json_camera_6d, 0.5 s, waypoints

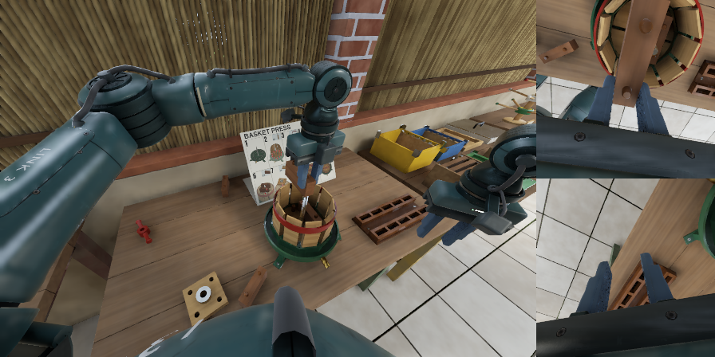R 356 120 381, 0 76 65, -91 -27 32, 35. L 95 5 428, -1 77 64, 91 -27 32, 25. Base. Camera 571, 0 -77 -64
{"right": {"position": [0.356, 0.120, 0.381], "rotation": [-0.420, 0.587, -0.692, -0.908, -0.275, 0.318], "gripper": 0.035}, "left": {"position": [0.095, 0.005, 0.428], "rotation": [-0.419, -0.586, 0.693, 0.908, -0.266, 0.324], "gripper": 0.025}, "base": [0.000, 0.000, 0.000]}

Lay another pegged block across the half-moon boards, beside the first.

{"right": {"position": [0.356, 0.120, 0.381], "rotation": [-0.420, 0.587, -0.692, -0.908, -0.275, 0.318], "gripper": 0.035}, "left": {"position": [0.097, 0.106, 0.511], "rotation": [-0.412, -0.579, 0.704, 0.911, -0.264, 0.315], "gripper": 0.000}, "base": [0.000, 0.000, 0.000]}
